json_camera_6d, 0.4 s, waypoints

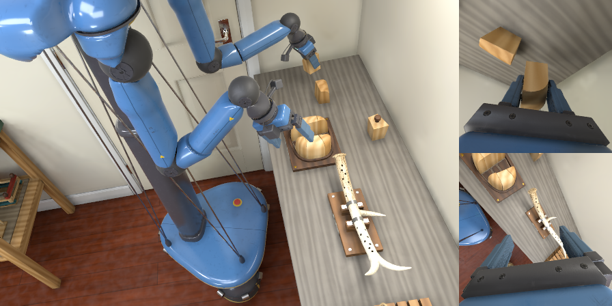R 173 -38 1028, 62 47 63, 75 -15 -64, 94. L 332 -370 1529, 51 43 74, -45 -60 66, 47. Base. Camera 1130, -17 -62 -77
{"right": {"position": [0.173, -0.038, 1.028], "rotation": [0.211, -0.870, 0.446, 0.754, -0.146, -0.641], "gripper": 0.094}, "left": {"position": [0.332, -0.370, 1.529], "rotation": [-0.732, 0.671, 0.116, -0.447, -0.602, 0.662], "gripper": 0.047}, "base": [0.000, 0.000, 0.000]}

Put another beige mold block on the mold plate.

{"right": {"position": [0.172, -0.038, 1.028], "rotation": [0.210, -0.871, 0.444, 0.755, -0.145, -0.640], "gripper": 0.094}, "left": {"position": [0.296, -0.277, 1.427], "rotation": [-0.470, 0.863, -0.185, -0.640, -0.189, 0.745], "gripper": 0.041}, "base": [0.000, 0.000, 0.000]}
